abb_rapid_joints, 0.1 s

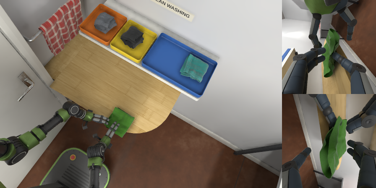R joints -33 -20 95 -20 -52 42, 452 -98 2, 93 0 -37, 37 1 93, 95, tips 0 -57 146, 12 55 147, -12 56 147. L joints -11 -6 83 37 -63 -76, 457 -33 32, 28 -93 -22, -7 21 -98, 17, tips 0 17 144, 12 -17 145, -12 -16 146. Torso joints 698. Base. Camera 246 -245 1284, 37 9 -93, 50 -86 11
T_ROB_R: MoveAbsJ [-33.2,-20.3,95.3,-19.6,-52.5,42.2], vmax, fine, tool0;
T_ROB_R: g_MoveTo 94.8;
T_ROB_R: Set_thumb [0.0,-56.6,146.0];
T_ROB_R: Set_index [11.5,55.1,147.0];
T_ROB_R: Set_middle [-11.5,55.6,147.0];
T_ROB_L: MoveAbsJ [-10.6,-6.0,83.1,37.3,-63.3,-75.6], vmax, fine, tool0;
T_ROB_L: g_MoveTo 16.7;
T_ROB_L: Set_thumb [0.0,17.3,144.2];
T_ROB_L: Set_index [11.5,-16.5,145.5];
T_ROB_L: Set_middle [-11.5,-16.5,145.5];
Set_torso [697.7];
Set_base [0.0,0.0,0.0];

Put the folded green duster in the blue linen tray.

T_ROB_R: g_MoveTo 95.3;
T_ROB_R: Set_thumb [0.0,-56.9,146.0];
T_ROB_R: Set_index [11.5,55.5,146.9];
T_ROB_R: Set_middle [-11.5,55.8,147.0];
T_ROB_L: MoveAbsJ [-10.4,-5.9,82.4,38.0,-62.9,-76.5], vmax, fine, tool0;
T_ROB_L: g_MoveTo 11.9;
T_ROB_L: Set_thumb [0.0,15.9,145.2];
T_ROB_L: Set_index [11.5,-14.1,146.8];
T_ROB_L: Set_middle [-11.5,-13.6,146.7];
Set_base [0.1,0.0,0.0];
